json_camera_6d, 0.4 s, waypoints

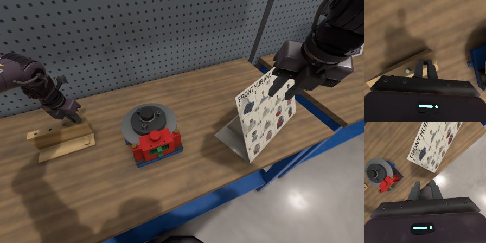R 233 -69 401, 0 38 93, 96 24 -10, 28. L -443 -8 712, 2 49 87, 99 9 -7, 11. Base. Head 0 50. Camera 653, 0 -64 -77
{"right": {"position": [0.233, -0.069, 0.401], "rotation": [0.265, -0.892, 0.366, 0.964, 0.244, -0.102], "gripper": 0.028}, "left": {"position": [-0.443, -0.008, 0.712], "rotation": [0.112, -0.868, 0.483, 0.993, 0.087, -0.075], "gripper": 0.011}, "base": [0.000, 0.000, 0.000], "head": [-0.001, 0.879]}

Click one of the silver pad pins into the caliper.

{"right": {"position": [0.233, -0.069, 0.401], "rotation": [0.265, -0.892, 0.366, 0.964, 0.245, -0.102], "gripper": 0.028}, "left": {"position": [-0.434, -0.062, 0.642], "rotation": [0.155, -0.864, 0.479, 0.988, 0.125, -0.095], "gripper": 0.000}, "base": [0.000, 0.000, 0.000], "head": [0.000, 0.879]}
